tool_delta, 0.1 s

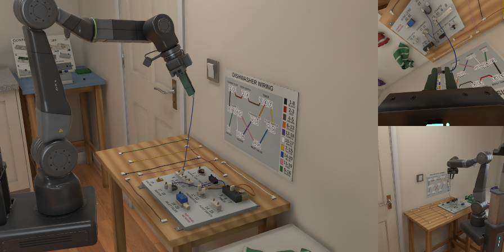R 0 371 1378, 43 90 -4, 9 0 100, 17. Base. Camera 723, 0 34 94, 100 1 0

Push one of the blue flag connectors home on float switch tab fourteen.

R501500501501490502483 B500500500
